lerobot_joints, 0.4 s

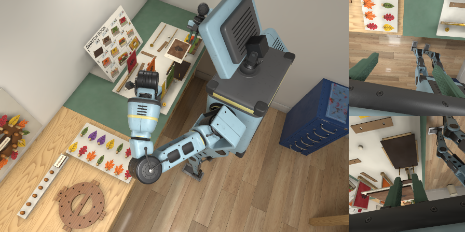R joints 43 49 -19 90 88 -101 -78, 445 -340 992, -4 54 -84, -99 -16 -6, 21. L joints 124 71 -81 128 118 -110 62, 283 320 1229, 0 0 -100, 0 -100 0, 110. Torso joints 513. Base. Camera -29 696 2120, 21 -41 -89, -83 -55 6
{"right_j1.pos": 42.6, "right_j2.pos": 48.7, "right_j3.pos": -18.9, "right_j4.pos": 89.7, "right_j5.pos": 87.8, "right_j6.pos": -101.2, "right_j7.pos": -78.2, "right_grip.pos": 19, "left_j1.pos": 123.7, "left_j2.pos": 71.4, "left_j3.pos": -80.7, "left_j4.pos": 127.7, "left_j5.pos": 118.3, "left_j6.pos": -110.3, "left_j7.pos": 62.2, "left_grip.pos": 100, "t1.pos": 513.4, "forward.pos": 0.0, "left.pos": 0.0, "turn_left.pos": 0.0}

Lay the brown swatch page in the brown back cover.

{"right_j1.pos": 38.3, "right_j2.pos": 51.7, "right_j3.pos": -21.8, "right_j4.pos": 87.2, "right_j5.pos": 91.1, "right_j6.pos": -97.7, "right_j7.pos": -82.0, "right_grip.pos": 1, "left_j1.pos": 123.4, "left_j2.pos": 71.4, "left_j3.pos": -80.9, "left_j4.pos": 127.7, "left_j5.pos": 118.1, "left_j6.pos": -110.2, "left_j7.pos": 62.1, "left_grip.pos": 100, "t1.pos": 514.3, "forward.pos": 0.0, "left.pos": 0.0, "turn_left.pos": 0.0}
